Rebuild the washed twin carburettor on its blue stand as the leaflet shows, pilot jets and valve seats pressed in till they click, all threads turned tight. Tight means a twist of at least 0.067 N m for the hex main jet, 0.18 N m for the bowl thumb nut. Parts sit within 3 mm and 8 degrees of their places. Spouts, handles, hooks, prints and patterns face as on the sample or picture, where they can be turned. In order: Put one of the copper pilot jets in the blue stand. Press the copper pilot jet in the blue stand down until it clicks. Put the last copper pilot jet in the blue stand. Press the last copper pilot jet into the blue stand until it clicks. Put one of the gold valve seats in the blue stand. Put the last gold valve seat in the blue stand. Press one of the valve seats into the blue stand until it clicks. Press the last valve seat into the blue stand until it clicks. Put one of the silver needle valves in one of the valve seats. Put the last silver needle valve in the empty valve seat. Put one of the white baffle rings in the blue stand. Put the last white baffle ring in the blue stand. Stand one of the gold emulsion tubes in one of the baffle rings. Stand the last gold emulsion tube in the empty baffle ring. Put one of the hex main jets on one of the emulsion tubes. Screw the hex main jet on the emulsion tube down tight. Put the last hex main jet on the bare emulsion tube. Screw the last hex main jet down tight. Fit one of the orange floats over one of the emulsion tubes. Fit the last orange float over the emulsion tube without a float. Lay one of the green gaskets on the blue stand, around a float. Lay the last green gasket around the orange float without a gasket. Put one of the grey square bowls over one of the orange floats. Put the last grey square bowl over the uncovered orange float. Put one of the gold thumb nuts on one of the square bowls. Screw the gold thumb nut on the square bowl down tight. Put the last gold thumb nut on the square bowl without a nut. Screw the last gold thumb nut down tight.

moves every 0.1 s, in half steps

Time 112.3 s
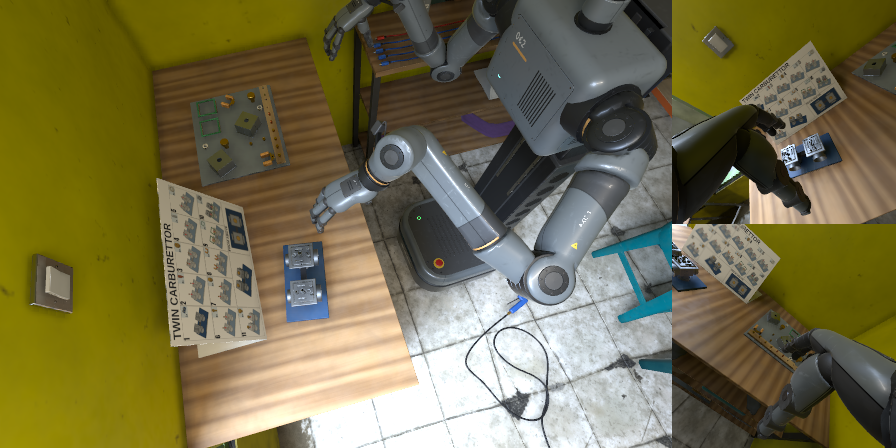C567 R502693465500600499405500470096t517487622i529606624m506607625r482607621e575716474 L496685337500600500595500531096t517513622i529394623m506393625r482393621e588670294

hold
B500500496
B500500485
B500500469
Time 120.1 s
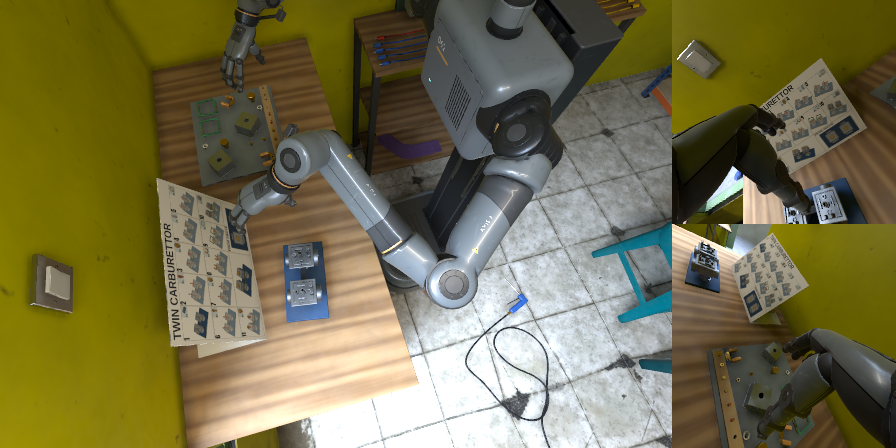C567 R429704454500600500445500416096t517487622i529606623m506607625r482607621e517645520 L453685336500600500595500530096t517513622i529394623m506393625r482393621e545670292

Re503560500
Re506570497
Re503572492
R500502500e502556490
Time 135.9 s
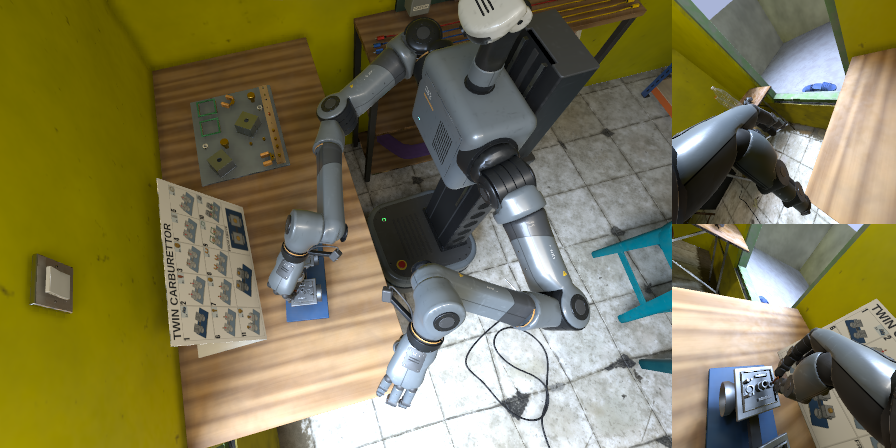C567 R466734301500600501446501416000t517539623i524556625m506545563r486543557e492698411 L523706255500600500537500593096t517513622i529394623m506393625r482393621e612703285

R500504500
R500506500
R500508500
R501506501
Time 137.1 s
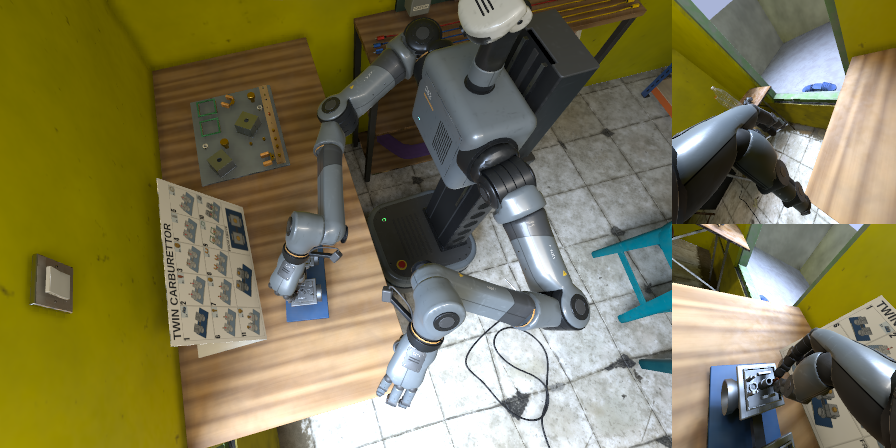C567 R466737302500600501446501416000t516538624i524555624m506545563r486543557e493699412 L523706255500600500537500593096t517513622i529394623m506393625r482393621e612703285

hold
hold
hold
Rt503506498i500494498
Rt501502499i500498499
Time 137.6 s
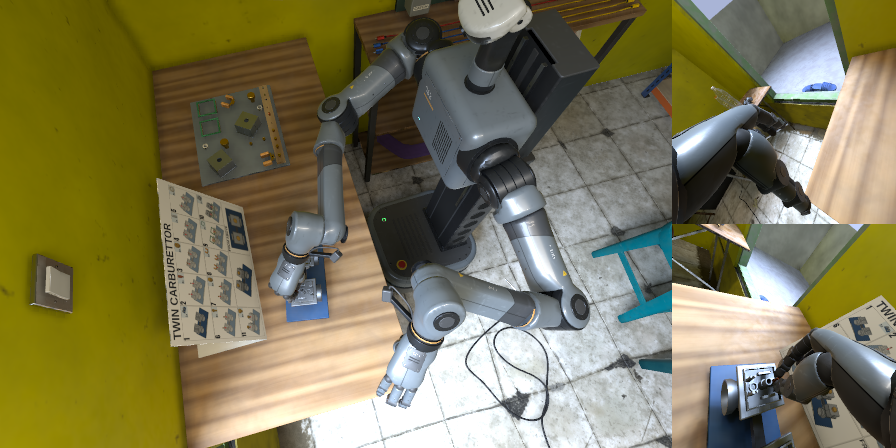C567 R466737302500600501446501416000t517537624i524555624m506545563r486543557e493699412 L523706255500600500537500593096t517513622i529394623m506393625r482393621e612703285

Rt500499500i500501500
hold
Rt500499500i500502500
Rt500498500i500503500
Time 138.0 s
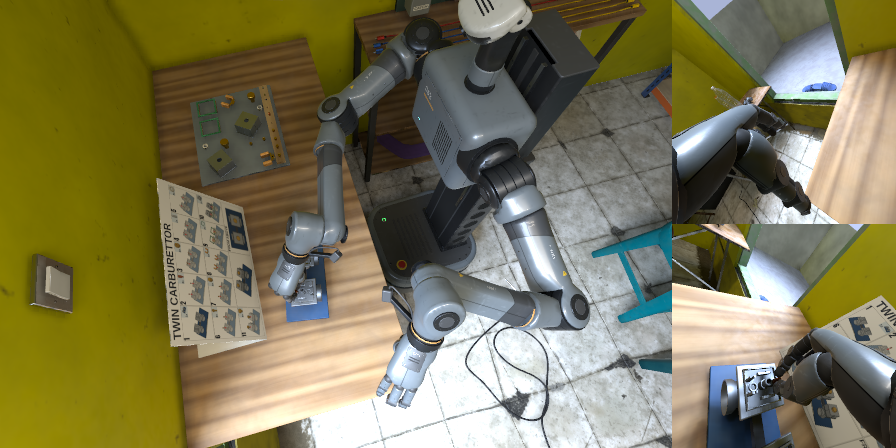C567 R466737302500600501446501416000t516535624i524557624m506545563r486543557e493699412 L523706255500600500537500593096t517513622i529394623m506393625r482393621e612703285

Rt500494500i500505500m500500501r500500501
Rm500499505r500499505
Rt500497500m500498507
Rm500499508r500499505
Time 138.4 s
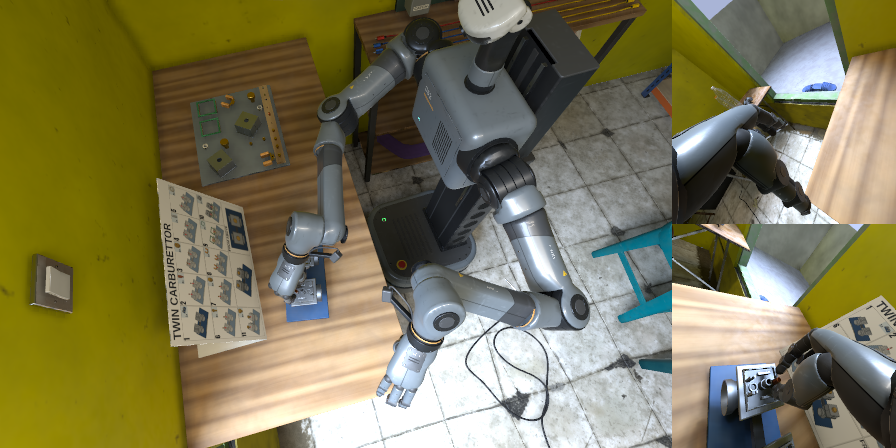C567 R466737301500600501446501416006t516530624i525562624m506543569r487542561e493699412 L523706255500600500537500593096t517513622i529394623m506393625r482393621e612703285

Rm500500506r500499505
Rm500501504r500499504
Rr500499503
R500492500m500500502
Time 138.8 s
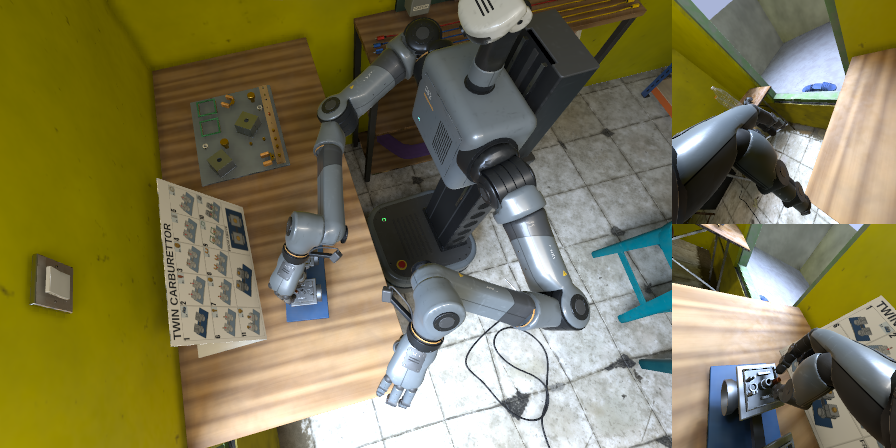C567 R466737301500600501446501416006t516530624i525562624m506544574r487541566e493699412 L523706255500600500537500593096t517513622i529394623m506393625r482393621e612703285

R500482503
R504480510
R507484519
R505496520
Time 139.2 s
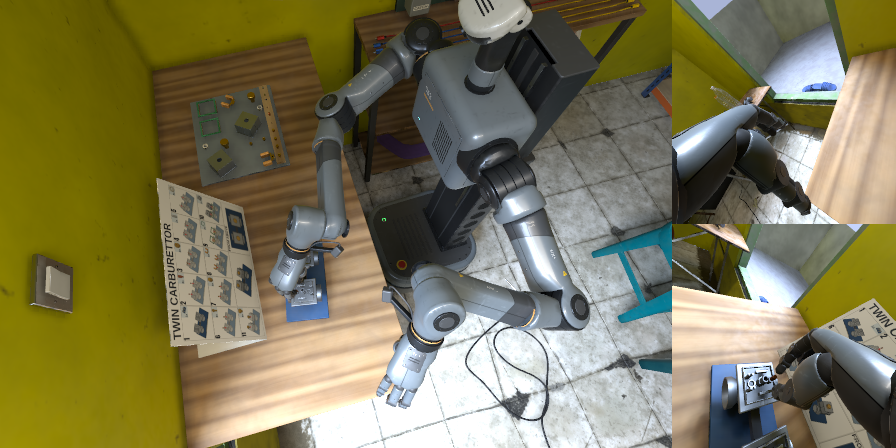C567 R467733304500600501446501416006t516530624i525562624m506544575r487540566e491699414 L524706255500600500537500593096t517513622i529394623m506393625r482393621e612703285

R504508516
R504516507
R503514503
R500516503i500501501
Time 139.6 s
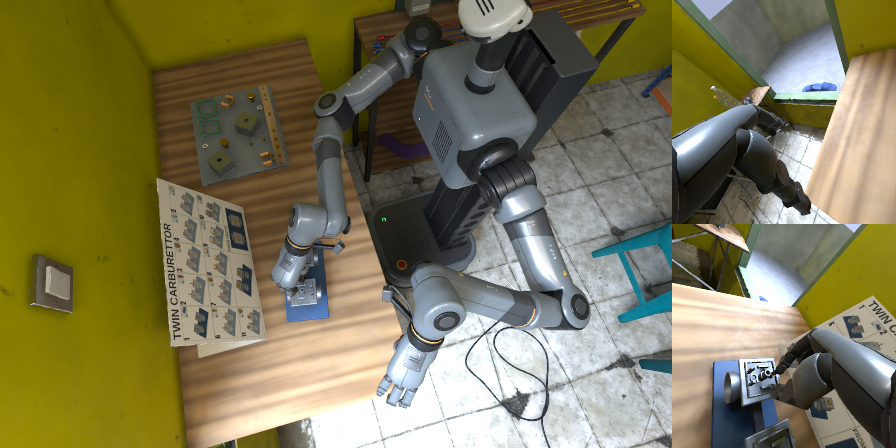C567 R468734306500600500446500416006t516530624i525561624m506544575r487540566e490701416 L524706255500600500537500593096t517513622i529394623m506393625r482393621e612703285

R500520503
hold
Ri500501501
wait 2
R500504500
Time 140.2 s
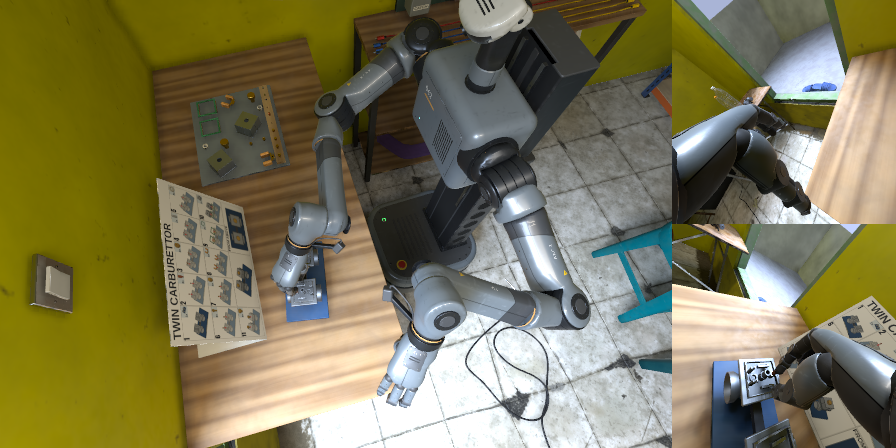C567 R468734306500600499445499416006t516530624i525562625m506544575r487540566e490701416 L524706255500600500537500593096t517513622i529394623m506393625r482393621e612703285

R500490506501500499500
R494476525i500501500
R487468551
R484478576i500500499
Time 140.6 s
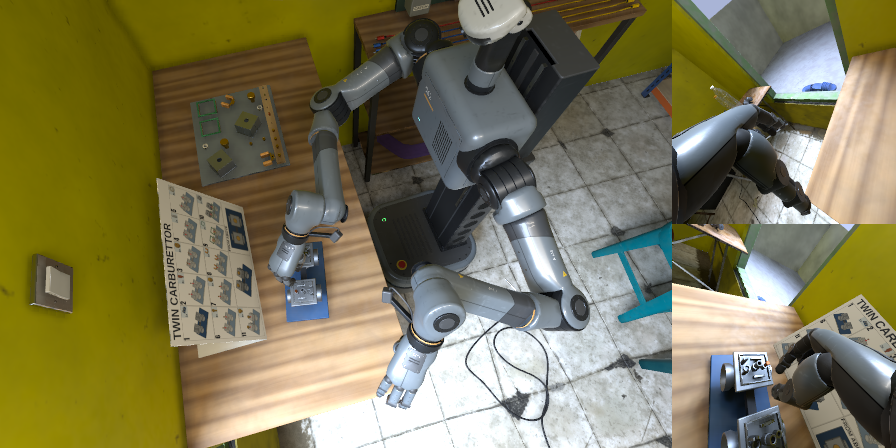C567 R466730311500600499445499416006t516530624i525563625m506544575r487540566e487702421 L524707255500600501537500593096t517513622i529394623m506393625r482393621e612703285

R479494594500500500500e469518587
R475506608
R474512615
R472514619
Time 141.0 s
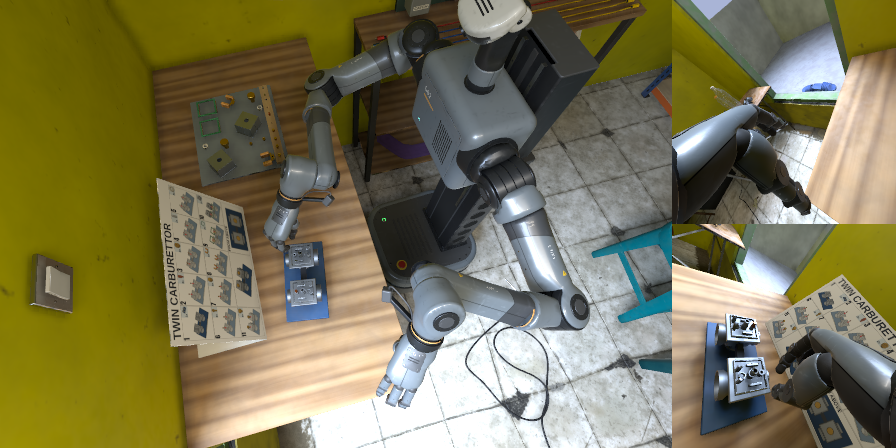C567 R461730333500600499445499416006t516530624i525563625m506544575r487540566e482707443 L523706255500600501538500593096t517513622i529394623m506393625r482393621e612703285

R472514622
R472514622
R472514622
R471514624
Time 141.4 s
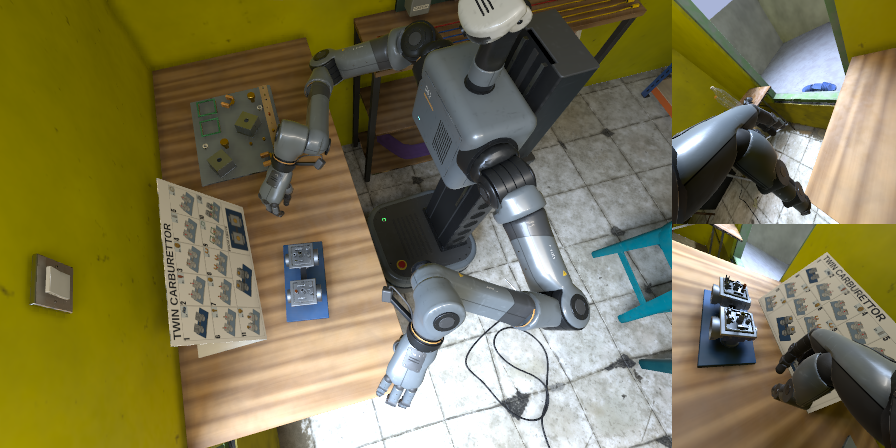C567 R454734363499600498445498416006t516530624i525563625m506544575r487540566e484712467 L523706255500600501538500593096t517513622i529394623m506393625r482393621e612703285

R472514622
R471514624
R472514622e542480600
R472514622501502499500
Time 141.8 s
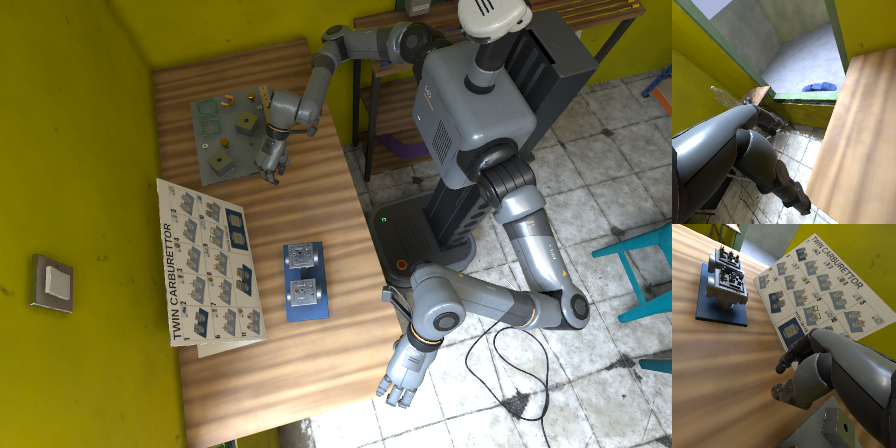C567 R447737390500600499445499417006t516530624i525563625m506544575r487540566e493711491 L523706255500600500538500593096t517513622i529394623m506393625r482393621e612703285

R471512621
R471512621
R471512621
R472512622
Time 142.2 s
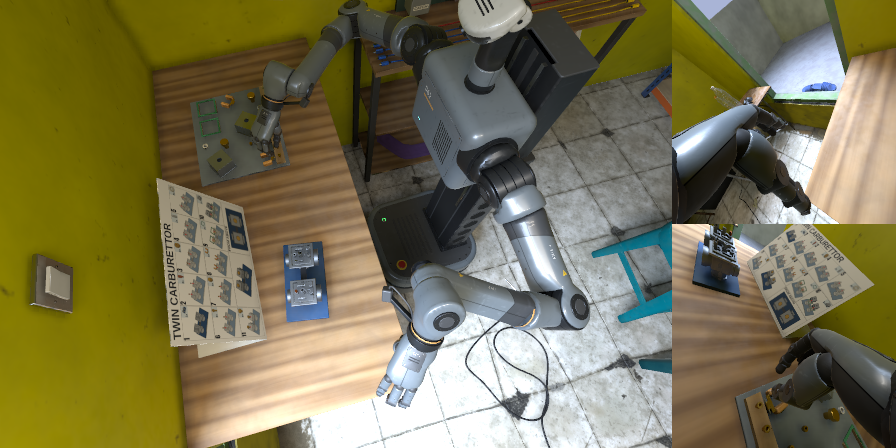C567 R441740417500600499444499417006t516530624i525563625m506544575r487540566e505703509 L523706255500600500537500593096t517513622i529394623m506393625r482393621e612703285

R472512622
R472514619
R472514617
R473514611
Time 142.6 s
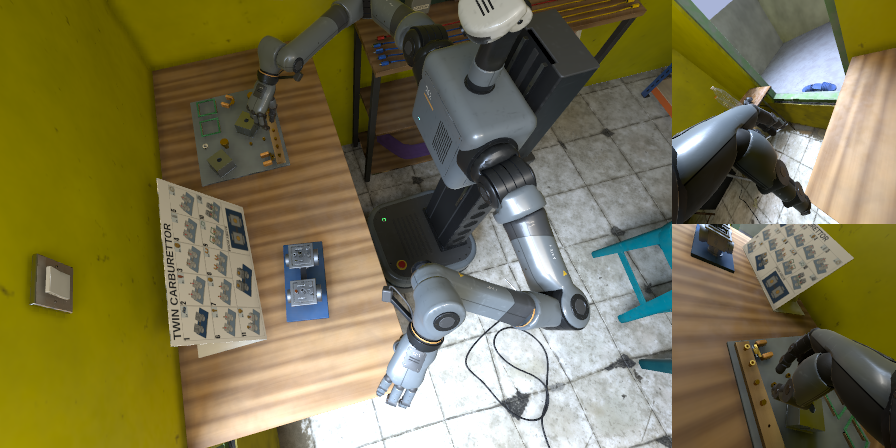C567 R435743443500600498444499417006t516530624i525563625m506544575r487540566e517694519 L523706255500600500538500593096t517513622i529394623m506393625r482393621e612703285

R474516601
R479520591
R482524574
R489530546
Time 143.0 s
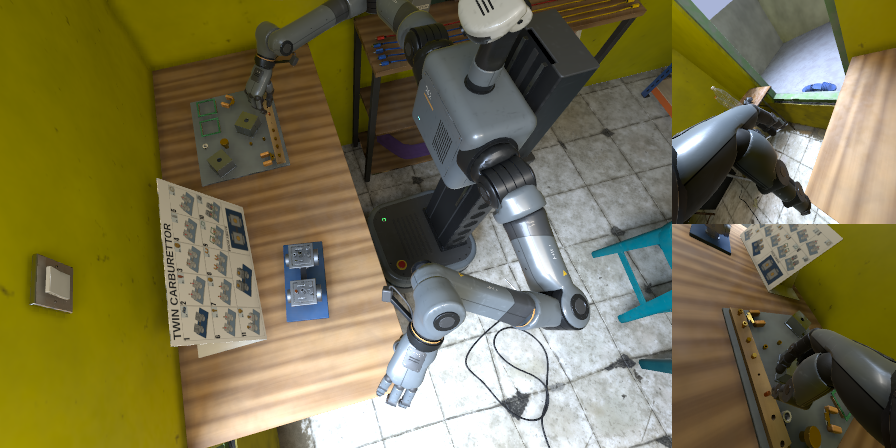C567 R430748462500600498444499417006t516530624i525563625m506544575r487540566e522692522 L523706255500600500537500593096t517513622i529394623m506393625r482393621e612703285

R495530521
R500520506
R500506500
hold
hold
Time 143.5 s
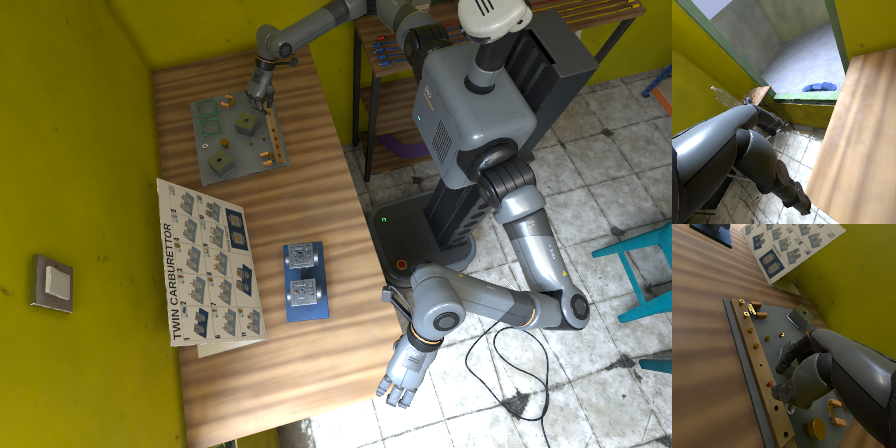C567 R430751463500600499444499417006t516530624i525563625m506544575r487540566e522694522 L523706255500600500537500593096t517513622i529394623m506393625r482393621e612703285

hold
R500512500
R503524500
R503526500
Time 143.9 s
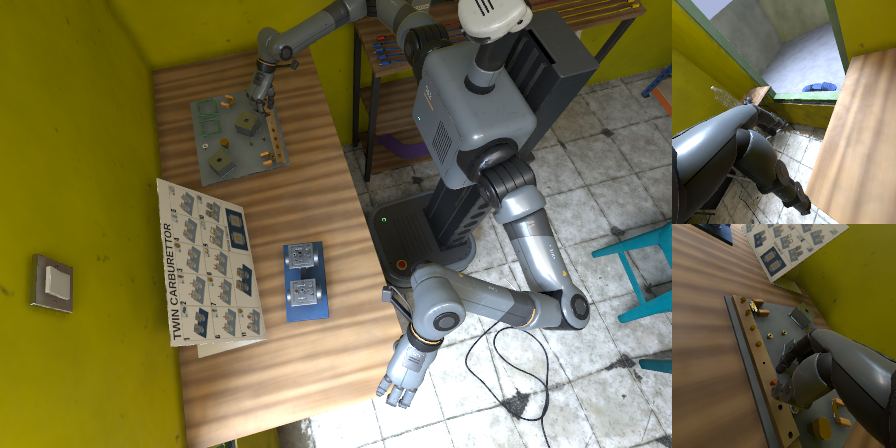C567 R430755463501600499444499417006t516530624i525563625m506544575r487540566e522695521 L523706255500600500537500593096t517513622i529394623m506393625r482393621e612703285

R500522500
R500512500
R500504500503500500500
hold
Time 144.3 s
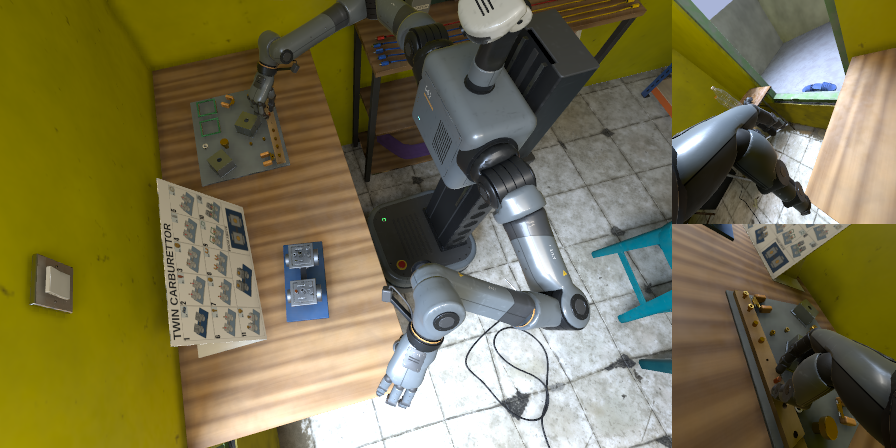C567 R430757463501600499444500417006t516531624i525563625m506544575r487540566e522697521 L523706255500600500537500593096t517513622i529394623m506393625r482393621e612703285

R501500499500500500500t500499500
hold
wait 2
Rt501506500i500496501
hold
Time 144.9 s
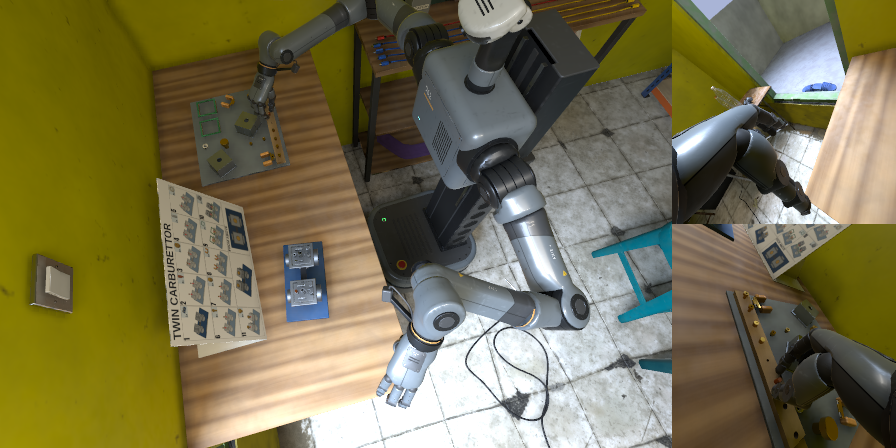C567 R431757463501600499444500417004t517532624i525561625m506544575r487540566e522697521 L523706255500600500537500593096t517513622i529394623m506393625r482393621e612703285

Rt500506500i499495500
Rt500506499i499493499
Rt500505500i500493500
Rt500501500i500496500
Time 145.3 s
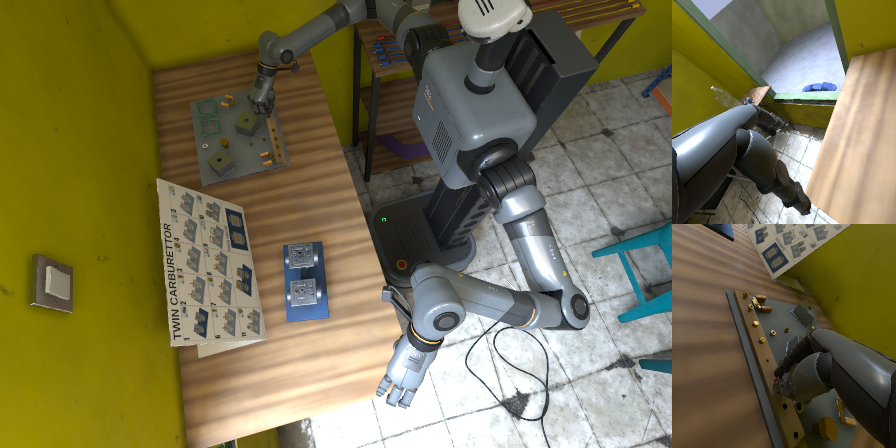C567 R431757463500600499444500417000t517537624i524556626m506544575r487540566e522697521 L524706255500600500537500593096t517513622i529394623m506393625r482393621e612703285

Rt501504499i500496498m500500499
Rt501509497i499493496m500500497r500500497
hold
Rt501510497i499491497m500500497r500500497
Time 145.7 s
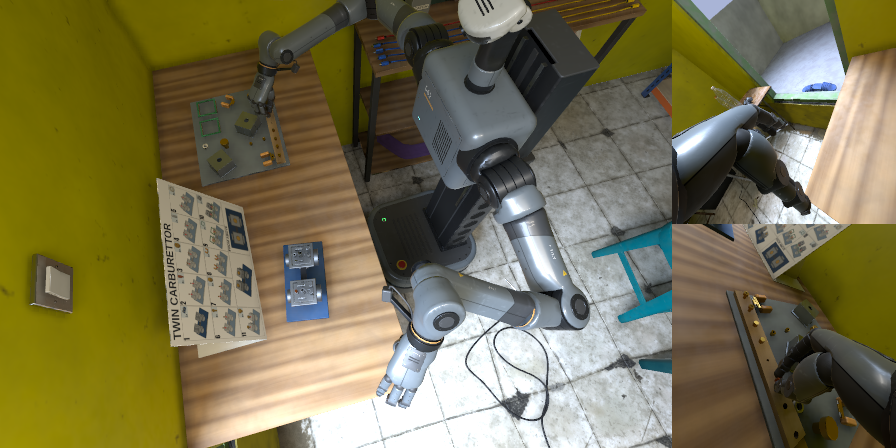C567 R431757463501600499444500417000t516538624i524555625m506544572r487541564e522697521 L523706255500600500537500593096t517513622i529394623m506393625r482393621e612703285

Rt502509497m500500497r500500497
Rm500500497
Rt503509498m500500497r500500497
R499492501t503506499i499494498m500500497r500500497
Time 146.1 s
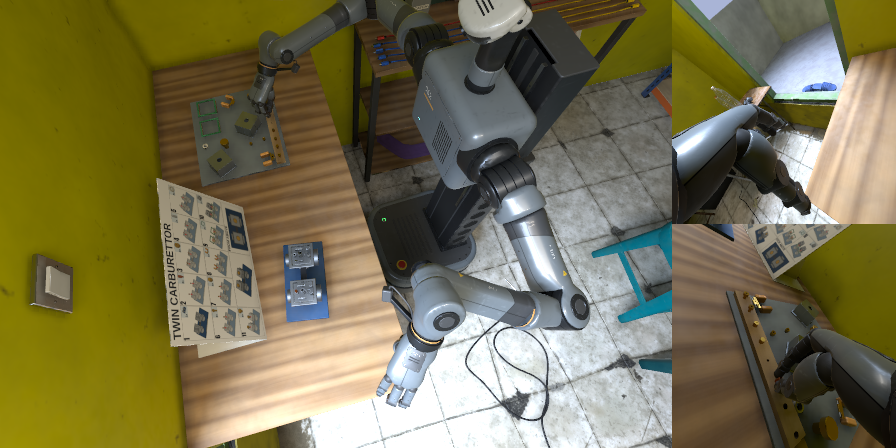C567 R431757463501600499444500417000t515538624i524555625m506544569r487541560e522697521 L523706255500600500537500593096t517513622i529394623m506393625r482393621e612703285

R499478501t503505499i500496498m500500497r500501498
R503464492m500500499r500501500
R508456476
R510456455i499494498m500500501r500500502
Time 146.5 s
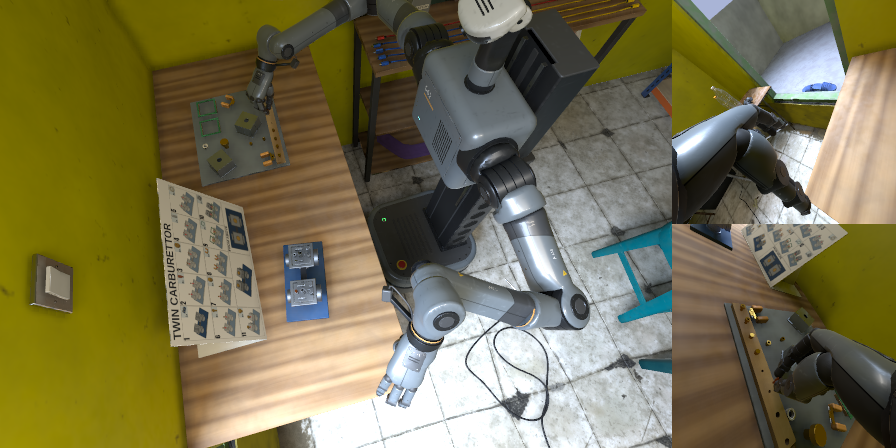C567 R431749460500600500444500417000t516538624i524556625m506544567r487542560e522693522 L523706255500600500537500593096t517513622i529394623m506393625r482393621e612703285

R515462431
R520472413
R523478402
R526480393
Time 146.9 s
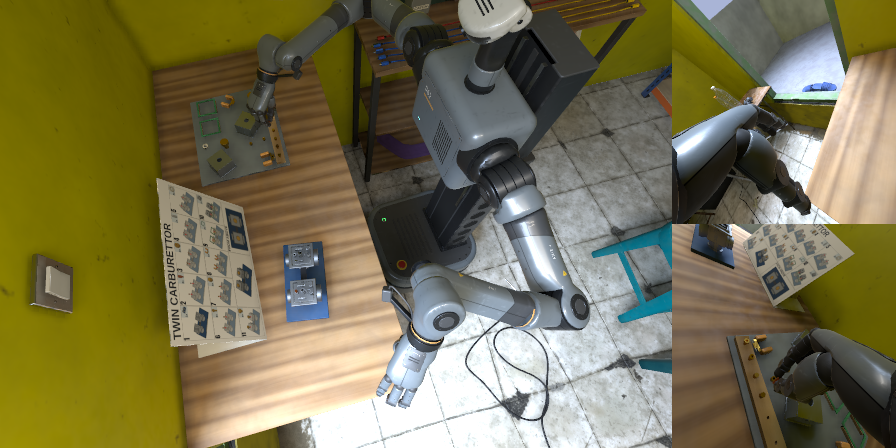C567 R436743440501600500444500417000t516538624i524556625m506544568r487541561e517694519 L523706255500600500537500593096t517513622i529394623m506393625r482393621e612703285

R528482386
R528484383
R528486381
R526486382
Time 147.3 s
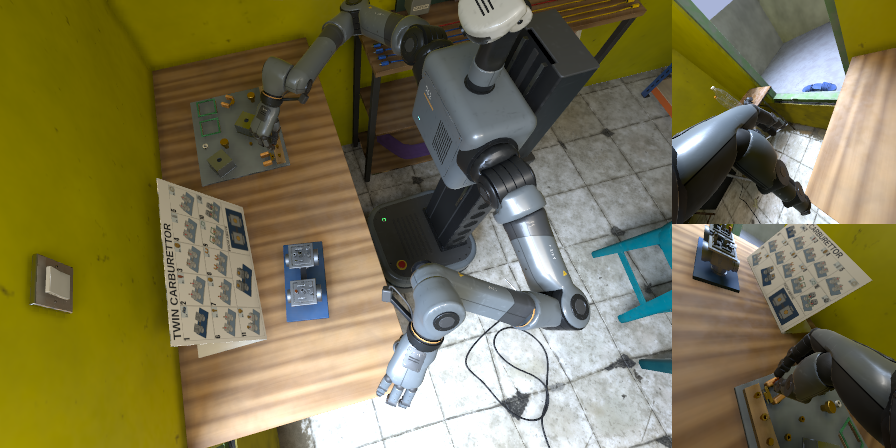C567 R442739414500600500444500417000t516538624i524556625m506544568r487541561e506702510 L523706255500600500537500593096t517513622i529394623m506393625r482393621e612703285

R528484381
R528484383
R528484381
R526484382
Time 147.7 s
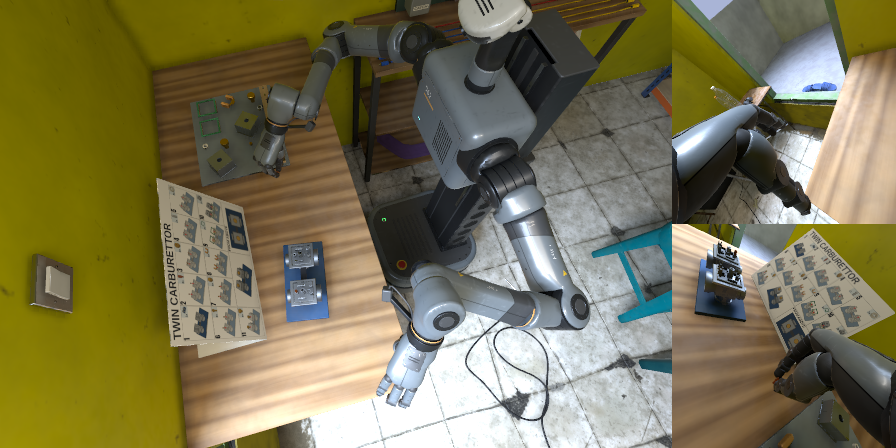C567 R448735388500600500444500417000t516538624i524556625m506544568r487541561e494709493 L523706255500600500537500593096t517513622i529394623m506393625r482393621e612703285

R528484383e452506408
R528484383500500500500
R528484383
R526484382t503507498i499493498r500500499
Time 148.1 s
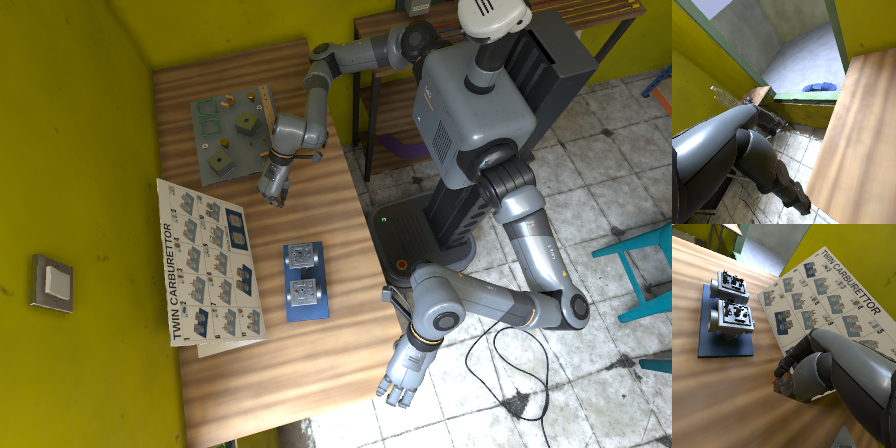C567 R454732362501600501444501417000t516538624i524556625m506544568r487541561e484710471 L523706255500600500537500593096t517513622i529394623m506393625r482393621e612703285

R526484385t503508498i499492498m500500499
R526486388i499491497r500501498
R524488395t503509497i499490496m500501498r500501498
R521494406m500501498r500501498
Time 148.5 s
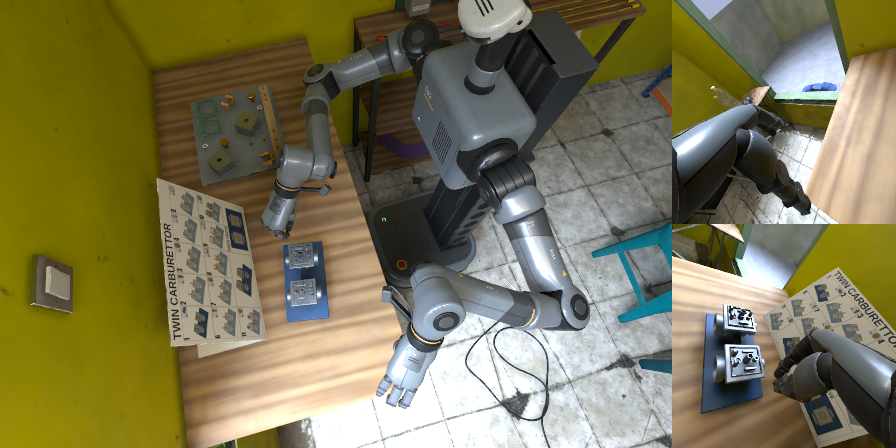C567 R460729338501600501444501417000t516538624i524555625m506545566r487542559e481707448 L523706255500600500537500593096t517513622i529394623m506393625r482393621e612703285

R518504417m500501498r500501498
R510514441i499491497m500500498
R504526472e505500479
R499526493t503508498i499492497
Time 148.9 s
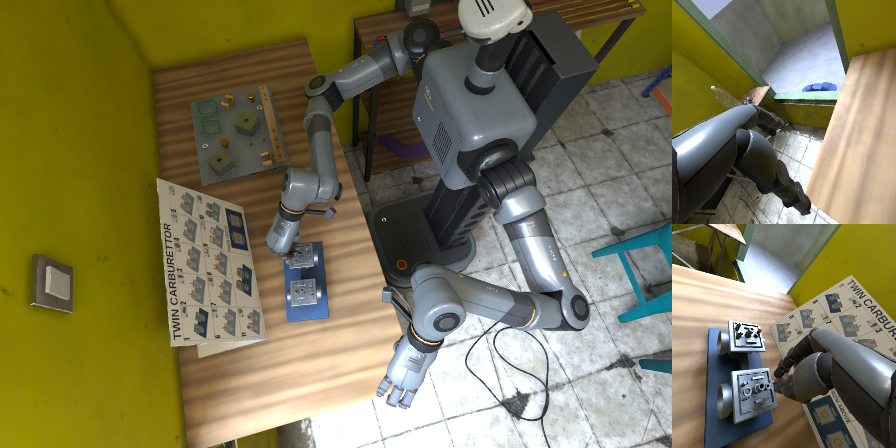C567 R462733327501600501445501417000t516538624i524555625m506545564r486543557e483705436 L524707255500600500537500593096t517513622i529394623m506393625r482393621e612703285

Rt503505499i500494498m500500501r500499501
R500502503i500495498m500499503r500499502
R501500501500498500500r500499503
Rm500500503
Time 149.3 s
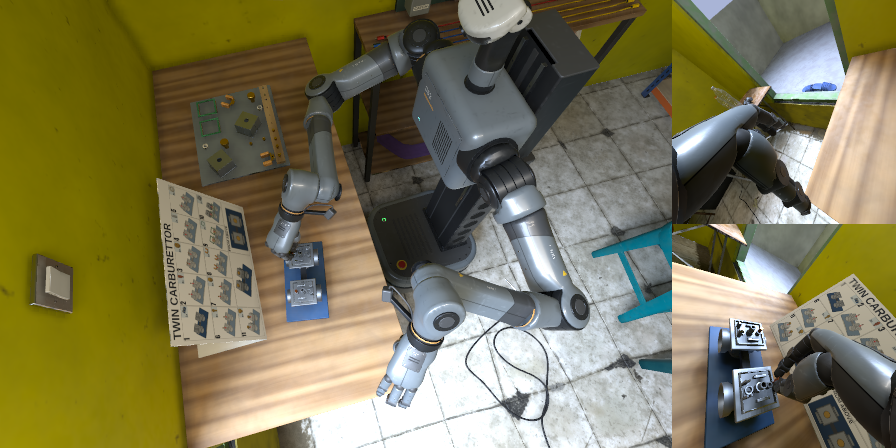C567 R462734327500600501445501416000t517537624i524555625m506544567r487542559e483706436 L523706255500600500537500593096t517513622i529394623m506393625r482393621e612703285

hold
hold
R501502501
R504504502501500501500
R504506502
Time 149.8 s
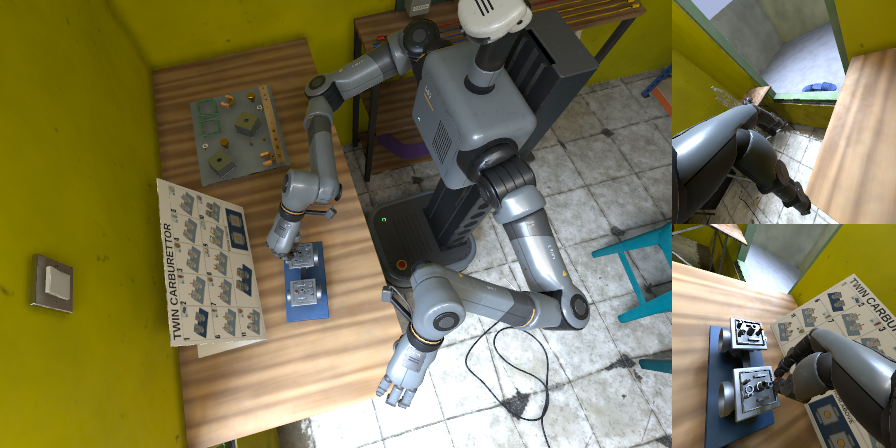C567 R463734327500600501445501416000t517537624i524556625m506544568r487542560e483706436 L523706255500600500537500593096t517513622i529394623m506393625r482393621e612703285

R501506501501500501500
R501506501
R501504501
R501506501
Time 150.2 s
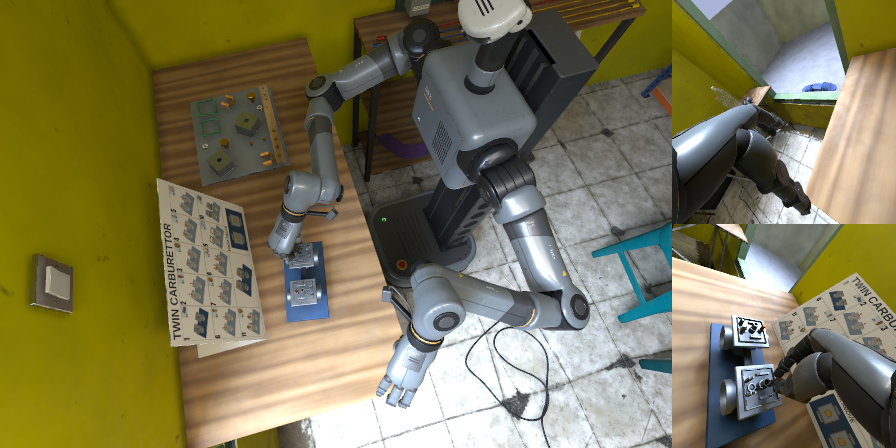C567 R463735327499600502445501416000t517537624i524556625m506544568r487542560e483706436 L523706255500600500537500593096t517513622i529394623m506393625r482393621e612703285

R500508500
R500506500
hold
Rt501506498m500499501r500499501
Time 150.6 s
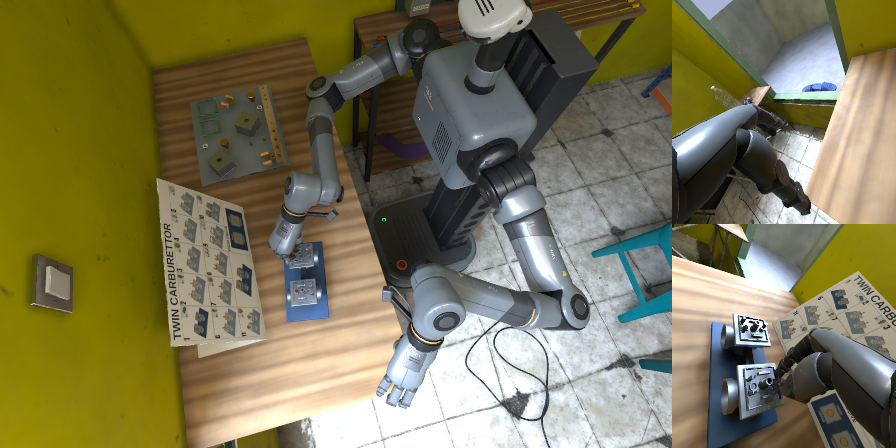C567 R463736327500600502445501416000t518537624i524555625m506544568r487542560e483707437 L524706255500600500537500593096t517513622i529394623m506393625r482393621e612703285

hold
hold
hold
Rt501503499i500497499
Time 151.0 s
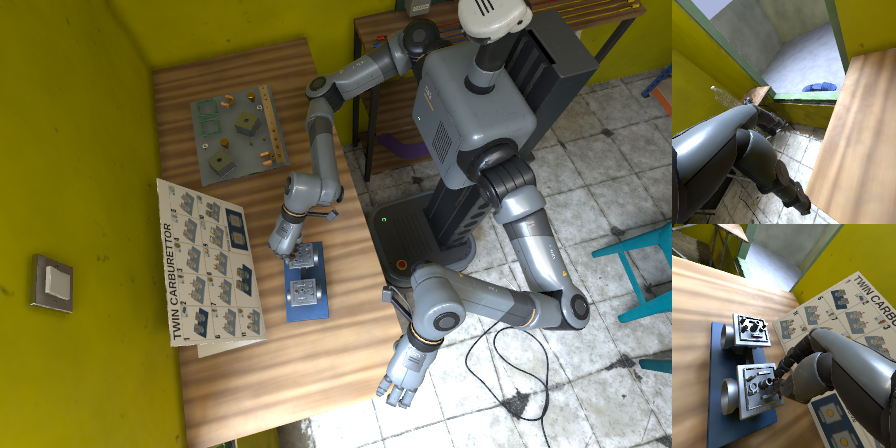C567 R463736327500600502445501416000t517537624i524555625m506544569r487541561e483707437 L524706255500600500537500593096t517513622i529394623m506393625r482393621e612703285

Rt501500500i500501500
Rt500499500
Rt500499500i500502500
Rt500498500i500502500
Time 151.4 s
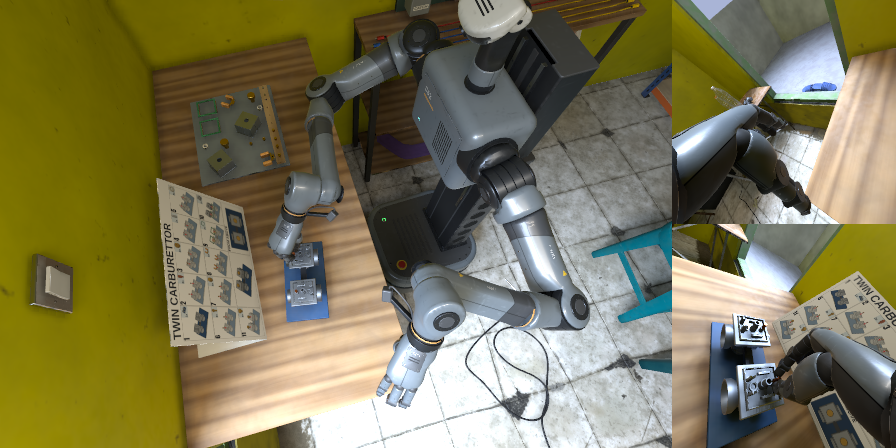C567 R463736327499600502445501416000t517535624i524557625m506544569r487541561e483707437 L523706255500600500537500593096t517513622i529394623m506393625r482393621e612703285

Rt500497500i500503500
R500500500t500495500i501505500m500500502r500500502
Rm500500504r500499504
Rm500500504r500499504
